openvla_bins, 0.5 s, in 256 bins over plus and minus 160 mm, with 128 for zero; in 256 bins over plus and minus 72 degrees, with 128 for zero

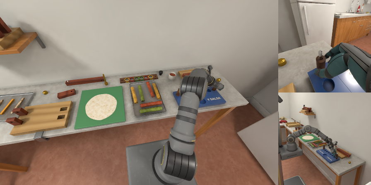R 547 -42 776, 47 10 88, 72 53 -44, 19, tips 13 17 105, 13 62 106, 5 36 62. Base. Head -10 50. Camera 631, 0 -64 -77

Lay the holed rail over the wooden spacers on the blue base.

113 125 100 128 128 128 62 128 128 128 128 128 128 128 128 128 128 128 128 128 128
